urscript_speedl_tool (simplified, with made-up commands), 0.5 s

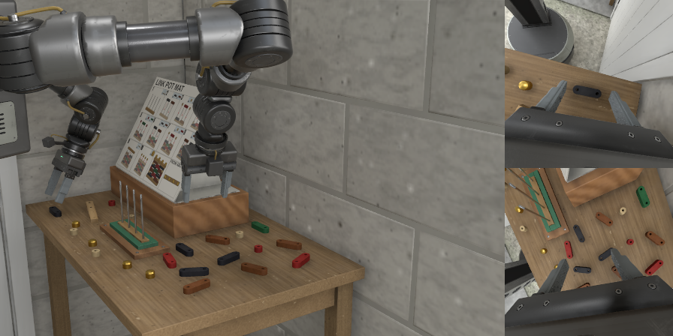R -107 425 1340, -13 94 30, 92 0 39, 79. L -553 532 1675, -39 88 -27, -57 0 82, 79. Camera 589, 0 26 96, 100 1 0

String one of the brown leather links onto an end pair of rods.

right: speedl(in_tool([-0.155, 0.109, 0.073, -0.49, 0.18, 1.16]), a=5)
right: rq_move(72)
left: speedl(in_tool([0.000, 0.000, 0.000, 0.00, 0.00, 0.00]), a=5)
left: rq_move(72)
